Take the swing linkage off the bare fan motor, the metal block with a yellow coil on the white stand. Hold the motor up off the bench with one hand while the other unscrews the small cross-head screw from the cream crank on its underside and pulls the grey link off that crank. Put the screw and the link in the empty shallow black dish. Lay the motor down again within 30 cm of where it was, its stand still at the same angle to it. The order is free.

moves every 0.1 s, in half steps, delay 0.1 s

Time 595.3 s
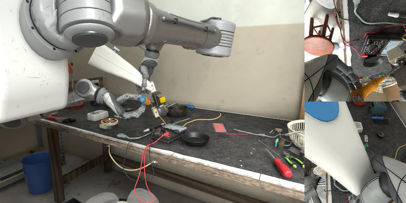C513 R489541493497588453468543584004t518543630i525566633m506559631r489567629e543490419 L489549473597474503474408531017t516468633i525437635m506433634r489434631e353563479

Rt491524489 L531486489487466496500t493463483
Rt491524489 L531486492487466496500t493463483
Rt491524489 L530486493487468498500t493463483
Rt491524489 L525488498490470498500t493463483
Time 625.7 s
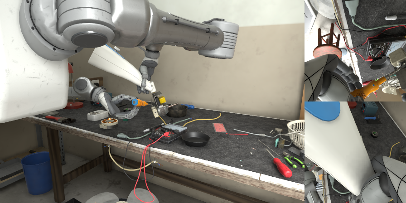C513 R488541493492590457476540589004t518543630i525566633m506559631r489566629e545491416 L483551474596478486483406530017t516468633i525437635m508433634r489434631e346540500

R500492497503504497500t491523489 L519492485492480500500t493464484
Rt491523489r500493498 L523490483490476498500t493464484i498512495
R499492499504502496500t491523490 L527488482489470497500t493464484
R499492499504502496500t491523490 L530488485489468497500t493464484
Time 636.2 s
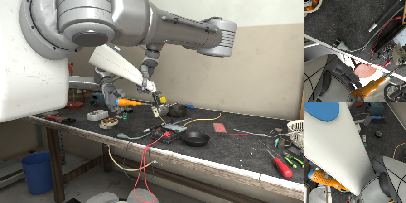C513 R489540493494588454471543586004t518543630i525566633m506559631r489566629e544490418 L468553491558498419507400507016t516468633i526437635m506433634r490435630e356527510

Rt491523490 L500500494t493464484
Rt491523489 Lt493464484
Rt491523489 L500502497t493464484
Rt491523489 Lt493464484
Rt491523490 L501502499t493464484
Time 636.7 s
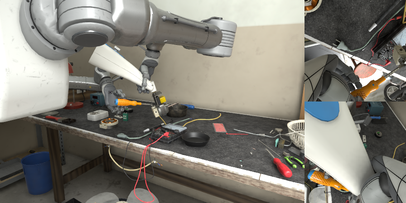C513 R489540493494588454471543586004t518543630i525566633m506559631r489566629e544490418 L468553490558498419507400507016t516468633i526437634m506433634r490434630e356527510

Rt491523490 Lt493464484
Rt491523490 L500502497t493464484
Rt491523489 L500500497t493464484
Rt491523489 Lt493464484
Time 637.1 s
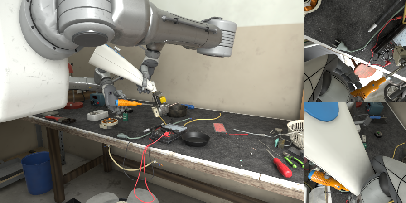C513 R489540493494588454471543586004t518543630i525566633m506559631r489566629e544490418 L468554491558498418506400507016t516468633i526438634m506433634r490434630e356527510

Rt491523489 Lt493464484
Rt491523490 L500496497t493464484
Rt491523490 L499492496t493464484
Rt491523490 L496488496t493464484
Rt491523489 L496488496t493464484
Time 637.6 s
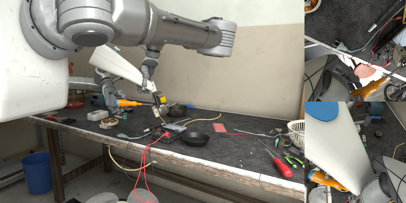C513 R489540493494588454471543586004t518543630i525566633m506559631r489566629e544490418 L468554490558498419506400507016t516468633i526438634m506433634r490434630e356527510

Rt491523489 L497488494t493464484
Rt491523490 Lt493464484
Rt491523490 L499494496t493464484
Rt491523490 Lt493464484
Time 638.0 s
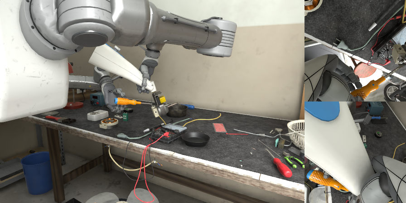C513 R489540493494588454471543586004t518543630i525566633m506559631r489566629e544490418 L468552490558498419507400507016t516468633i526437634m506433634r490434630e355526510

Rt491523489 Lt493464484
Rt491523489 Lt493464484
Rt491523490 L500500497500498500500t493464484
Rt491523490 L500504497500496500500t493464484
Rt491523490 L499506496500496500500t493464484
Rt491523489 L500504497t493464484
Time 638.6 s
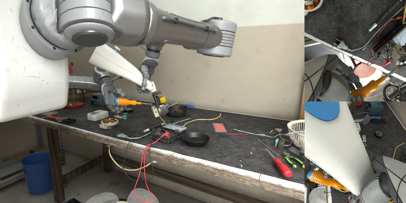C513 R489540493494588454471543586004t518543630i525566633m506559631r489566629e544490418 L468553490559498420507400507016t516468633i526437634m506433634r490434630e355527510

Rt491523489 Lt493464484
Rt491523490r500492497 L500500497t493464484
Rt491523490 L499498499t493464484
Rt491523490 L497498500t493464484
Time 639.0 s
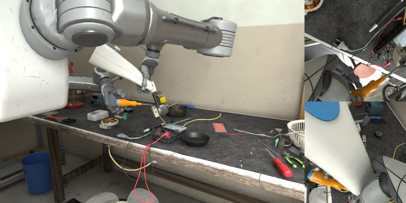C513 R489540493494588454471543586004t518543630i525566633m506559631r489566629e544490418 L468553490560498420507400507016t516468633i526437634m506433634r490434630e355527510

Rt491523489r500493498 Lt493464484
Rt491523489 L497498500t493464484
Rt491523490 Lt493464484
Rt491523490 Lt493464484
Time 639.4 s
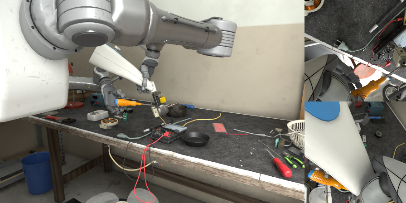C513 R489540493494588454471543586004t518543630i525566633m506559631r490566629e544490418 L468553491560498420507400507016t516468633i526437634m506433634r490434630e355527510

Rt491523490 L501498496t493464484
Rt491523490 Lt493464484
Rt491523490 L503500494t493464484
Rt491523490 L501502496t493464484
Rt491523489 Lt493464484
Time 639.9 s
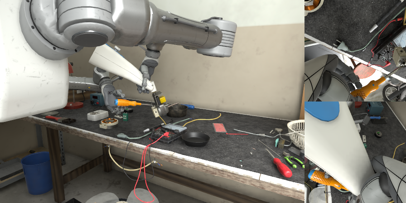C513 R489540493494588454471543586004t518543630i525566633m506559631r490566629e544490418 L468554491560498420507400507016t516468633i526437634m506433634r490434630e355527510

Rt491523489 L500498497t493464484
Rt491523490 Lt493464484
Rt491523490 Lt493464484
Rt491523490 L500498494500498500500t493464484r500505499
Rt491523490 L503498489497492500500t493464484
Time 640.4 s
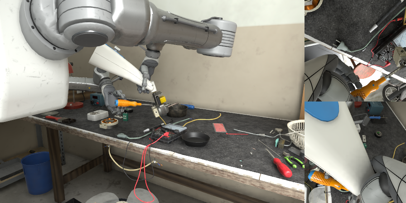C513 R489540493494588454471543586004t518543630i525566633m506559631r490566629e544490418 L468554490560498420506400507016t516468633i526438634m506433634r490434630e355528510

R499492499504502499500t491523490 L504498482494484500500t493464484
R499492499504504499500t491523490 L507498473493476498500t493464484r500506498
R497492497504506499500t491523490 L509498469492472497500t493464484
R497490497506506497500t491524489 L512496466489468497500t493463484
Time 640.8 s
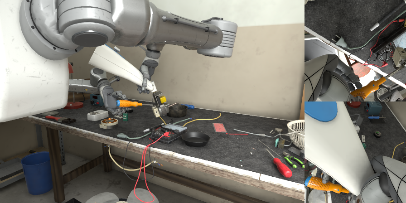C513 R489540493493589454472542586004t518542630i525565633m506559631r490566629e544490418 L470554487569495428504401511016t516468633i526438634m506433634r490434630e351530508

R497490500506506497500t491524490 L512494466487468498500t493463483
R497490500507508499500t491524490 L515494466487468498500t493463483
R497492500506508500500t491523490 L516494468487468498500t493463483
R499492499506508500500t491524489 L520494469489466497500t493463483
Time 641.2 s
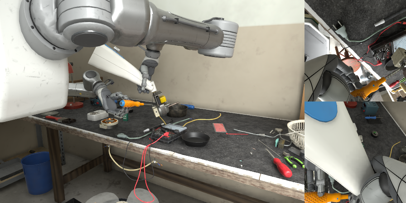C513 R489540494491589456475541588004t518543631i525566633m506559631r490566629e545490417 L473553482582489444500402519016t516468633i526438634m506433634r490434630e345534504

R499492499504506499500t491523489 L520494469489466497500t493463483
R499492496504506499500t491523489 L520494472489468497500t493463484
R497490497504506499500t491523489 L520492475489470497500t493464484
R499490499504506499500t491523490 L520490480489474497500t493464483e514492512
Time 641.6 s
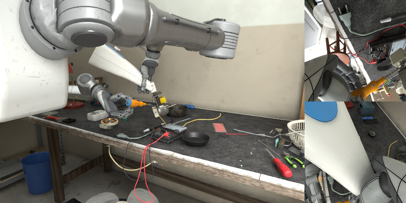C513 R488541494488590458479539590003t518543630i525566633m506559631r490566629e545491416 L478552477593482468491404526016t516468633i526438634m506433634r490434630e343536502

R499492499503506497500t491523490e500496500 L519492482490478498500t493463483e520488514
R500492497503504497500t491523490e500494500 L516494485492480500500t493463484e520492512
R500490497503504497500t491523489e501494499 L517492483492480500500t493464484
R500490497503504497500t491523489e500498500 L517492483492480500500t493464484
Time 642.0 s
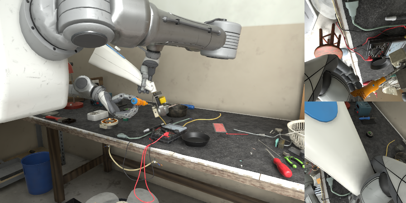C513 R488541494486591460482537591004t518543630i525566633m506559631r490566629e546491415 L482550475597479485484406530016t516468633i526438634m506433634r490434630e346535504

R499492499503506497500t491523490r499492497e500498500 L519492485492480500500t493464484
R497492497503506497500t491523490 L523492483492476500500t493464484
R497492497504506496500t491523490 L526490483490472498500t493464484
R499490499504506496500t491523489 L529488483489468497500t493464484
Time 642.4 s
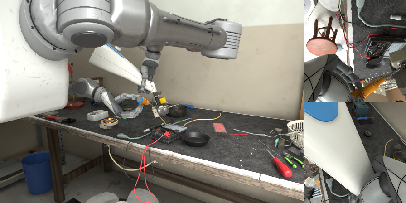C513 R488541494485591461485537592004t518543630i525566633m506559631r489566629e546492414 L486549473597478499479408533016t516468633i526438634m506433634r490434630e350543499

R499490499504506499500t491523489 L528488486487468498500t493463484
R499492499504506499500t491523489 L530488491487468498500t493464484e553572423
R499492499503506497500t491523490 L528488492490468498500t493464484e555562424
R499492499504506496500t491523490 L524488493490472498500t493463484
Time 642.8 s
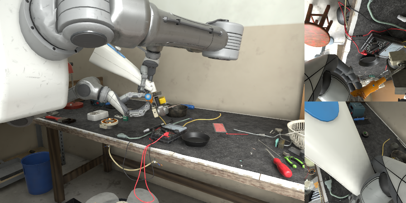C513 R488541494482592464489535593003t518543630i525566633m506559631r489566629e547492413 L493547472594477525469411534016t516468633i526438634m506433634r490434630e358560482

Rt491523490 L518490496490478498500t493464484
Rt491523489 L510494496t493464484
Rt491523489 L503496497499496499500t493464484
Rt491523489 L499498499500498500500t493464484
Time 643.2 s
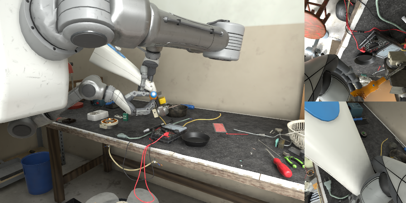C513 R488541494482592465491534594004t518543630i525566633m506559631r489566629e547492413 L496546472590477538464413534016t516468633i526438634m506433634r490434630e367568471

Rt491523490 Lt493464484
Rt491523490 Lt493464484
Rt491523489 L497498497500502500500t493464484m500514494
Rt491523489 L492500497503508500500t493464484
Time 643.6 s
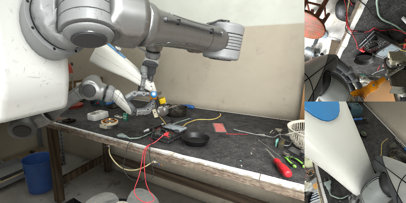C513 R488541494482592465491534594004t518543630i525566633m506559631r489566629e547492413 L496546472589477539464413534016t516468633i526438634m506433634r490434630e367569470

Rt491523489 L484504498506514500500t493464484
Rt491523490 L477504500507520502500t493464484i497511496
Rt491523490 L479504501507520502500t493464484
Rt491523489 L484502501t493464484
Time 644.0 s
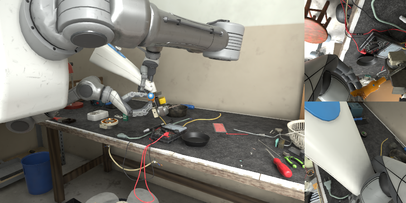C513 R488541494482592465491534594004t518543630i525566633m506559631r489566629e547492413 L493547471593477528468411534016t516467633i525437635m508433634r490434631e362565477

Rt491523489 Lt493464484i498512496
Rt491523489 L499498496500502500500t493462483i498515495m499516493
Rt491523490 Lt493462483
Rt491523490 Lt493462483
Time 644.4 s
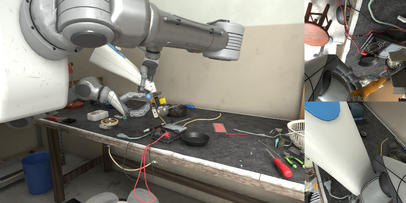C513 R488541494482592465491534594004t518543630i525566633m506559631r489566629e547492413 L492547471594477524469411534016t516467633i525437635m508433635r490434631e359562481

Rt491523489 Lt493462483
Rt491523489 Lt493462483
Rt491523489 L501496496499496499500t493462483
Rt491523490 L509494494496490499500t493462483
Rt491523490 L509490494496488499500t493462483
